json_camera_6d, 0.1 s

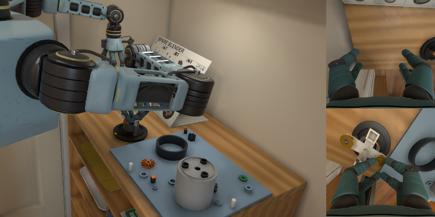R -102 30 1014, -11 89 44, 89 29 -37, 17, tips 18 -17 130, 19 16 131, -19 6 128, -19 -6 128. L -213 -169 1244, -10 90 43, 52 42 -75, 91, tips 18 53 131, 19 -54 131, -19 -53 131, -19 53 131. Base. Camera 577, 10 -89 -44
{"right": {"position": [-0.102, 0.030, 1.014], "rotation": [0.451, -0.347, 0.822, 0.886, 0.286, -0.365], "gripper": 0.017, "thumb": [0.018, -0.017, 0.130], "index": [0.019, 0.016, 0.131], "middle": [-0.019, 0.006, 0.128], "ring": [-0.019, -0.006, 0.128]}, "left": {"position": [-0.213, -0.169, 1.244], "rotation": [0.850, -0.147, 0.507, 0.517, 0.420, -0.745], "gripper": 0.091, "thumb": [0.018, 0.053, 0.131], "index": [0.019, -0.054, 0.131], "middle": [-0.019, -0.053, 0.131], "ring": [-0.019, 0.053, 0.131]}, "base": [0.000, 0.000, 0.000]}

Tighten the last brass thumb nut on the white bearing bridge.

{"right": {"position": [-0.103, 0.029, 1.015], "rotation": [0.539, -0.317, 0.780, 0.835, 0.320, -0.447], "gripper": 0.002, "thumb": [0.018, -0.007, 0.127], "index": [0.019, 0.001, 0.125], "middle": [-0.019, -0.001, 0.125], "ring": [-0.019, 0.000, 0.124]}, "left": {"position": [-0.213, -0.169, 1.244], "rotation": [0.849, -0.147, 0.507, 0.517, 0.421, -0.745], "gripper": 0.091, "thumb": [0.018, 0.053, 0.131], "index": [0.019, -0.054, 0.131], "middle": [-0.019, -0.053, 0.132], "ring": [-0.019, 0.053, 0.132]}, "base": [0.000, 0.000, 0.000]}
